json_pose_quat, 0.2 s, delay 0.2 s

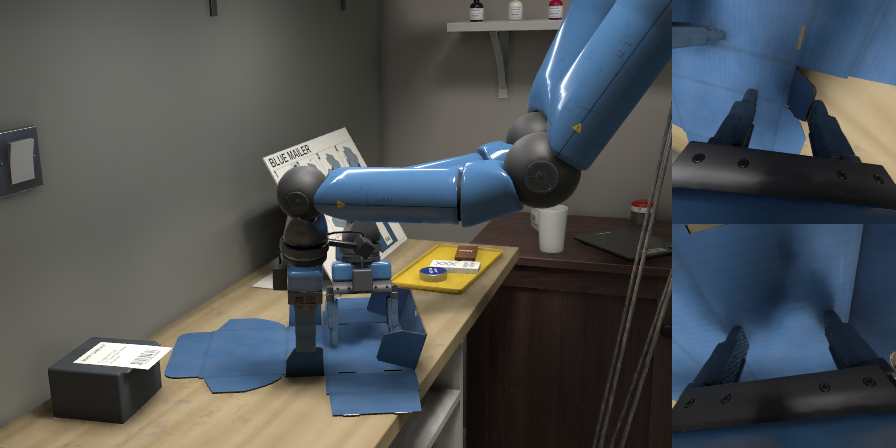R 508 -21 17, -2 19 -98, -99 -11 0, 84. L 586 103 74, 5 -18 -98, -12 98 -19, 57. Base. Camera 426 1293 541, 9 -97 -25, -100 -8 -3
{"right": {"position": [0.508, -0.021, 0.017], "rotation": [0.066, -0.741, 0.665, 0.072], "gripper": 0.084}, "left": {"position": [0.586, 0.103, 0.074], "rotation": [0.021, -0.062, 0.994, -0.092], "gripper": 0.057}, "base": [0.000, 0.000, 0.000]}

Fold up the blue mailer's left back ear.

{"right": {"position": [0.507, -0.020, 0.002], "rotation": [0.069, -0.741, 0.664, 0.078], "gripper": 0.085}, "left": {"position": [0.594, 0.063, 0.062], "rotation": [0.034, -0.062, 0.990, -0.119], "gripper": 0.034}, "base": [0.000, 0.000, -0.001]}
